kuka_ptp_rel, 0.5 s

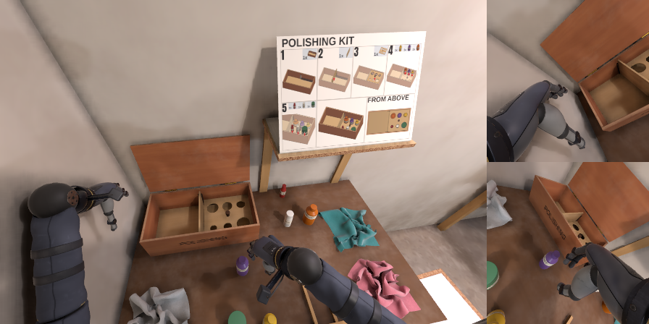R joints -10 29 -33 128 8 -66 16, 346 -106 150, 0 0 -100, 88 48 0, 40, tips 15 19 124, 24 74 125, 6 75 126, -10 40 66, -21 40 59. L joints 15 13 8 113 15 -93 -2, 528 306 278, 0 0 -100, -100 0 0, 96, tips 15 12 123, 21 -106 124, 4 -106 125, -13 -107 122, -28 -104 102. Torso joints 893. Base. Head -10 44. Camera 131 -14 808, 71 -12 -70, -17 -99 0

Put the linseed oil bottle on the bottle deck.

R: PTP_REL {A1 -20.67, A2 -0.38, A3 -0.47, A4 6.67, A5 -19.12, A6 6.77, A7 8.62}
R: GRIP(41.0)
L: PTP_REL {A1 -0.03, A2 -0.03, A3 -0.02, A4 0.06, A5 -0.03, A6 -0.02, A7 0.03}
